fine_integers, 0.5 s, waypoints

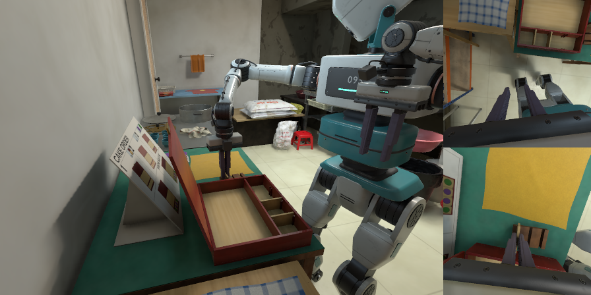R 468 -260 821, 0 0 -100, -98 19 0, 7. L 270 160 1028, 0 0 -100, 0 -100 0, 40. Base. Camera 844 429 1260, -43 -82 -38, -88 48 -2
46754,-26007,82073,19983,-24240,-23,700,26979,15992,102846,31408,7,-28,3988,0,0,0

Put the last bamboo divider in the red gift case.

46740,-25999,84974,20196,-24060,-24,0,26995,15996,102853,31407,10,-28,3988,0,0,0
